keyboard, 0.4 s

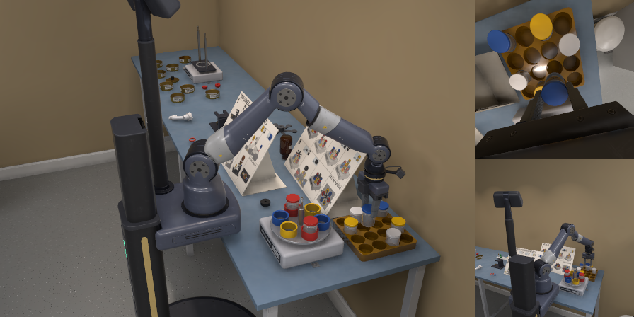R 416 971 1363, -1 100 0, 33 0 -95, 46. Base. Camera 1111, -1 49 87, 100 2 0

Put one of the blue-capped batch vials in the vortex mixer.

> a89 r72 w5 x10
